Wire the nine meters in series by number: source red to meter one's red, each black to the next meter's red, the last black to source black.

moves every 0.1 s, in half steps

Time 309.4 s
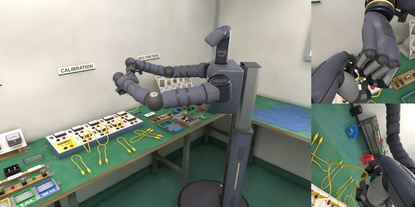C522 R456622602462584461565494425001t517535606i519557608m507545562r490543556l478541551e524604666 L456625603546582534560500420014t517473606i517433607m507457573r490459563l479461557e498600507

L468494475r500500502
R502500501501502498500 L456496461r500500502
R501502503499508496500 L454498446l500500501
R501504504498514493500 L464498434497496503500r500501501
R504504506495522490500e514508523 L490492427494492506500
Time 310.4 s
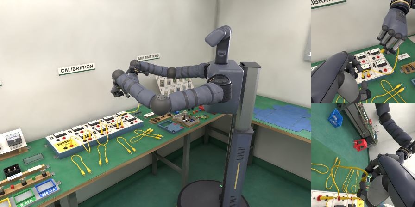C522 R458624605463587468534480408001t517535606i519557608m507545562r490543556l478541551e531609675 L454618570534589531570498428013t517473606i517433607m507457574r490460566l479461560e505595480

R503506511490534484500 L546472422489488507500
R505506510490534484500 L548470423491488508500
R505508510492534485500 L548470423491488510500
R505508510492534485500 L546470422489486509500
R503506509492534485500 L546472422489486509500
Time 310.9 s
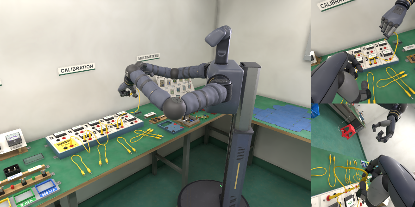C522 R459626608467590472500470404001t517535606i519557608m507545562r490543556l478541551e537612682 L466610549522594526578499438013t517473606i517433607m507457574r490460566l479461560e519590460

R503508509492532485500e523494526 L545472424489488509500
R503508509492532485500e520492523 L545472426489488507500
R503506511492534485500 L542472429489488507500
R505508510492534485500 L535480442492490506500
R505508512492534485500 L526484458494492504500
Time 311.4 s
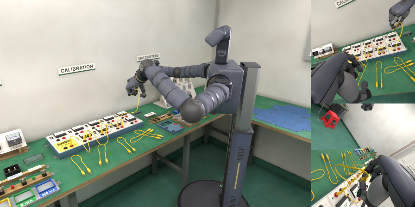C522 R460628611471593475467466412001t517535606i519557608m507545562r490543556l478541551e542610688 L477604530512597519585500447013t517473606i517433607m507457574r490460566l479461560e535587448

R503508511493534483500 L513492479
R503508511493534483500 L504498493
R503506511492534485500
R503508509492534485500 L500500500498500499500
R503506509492534485500
